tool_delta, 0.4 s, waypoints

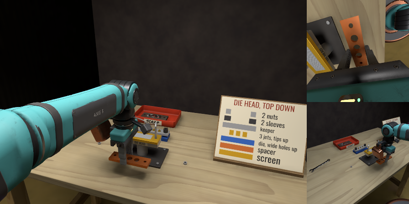R -90 448 614, 1 100 1, -32 1 -95, 40. Base. Camera 519, 0 38 93, 100 0 0

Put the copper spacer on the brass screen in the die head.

R500441402500500500460 B500500500
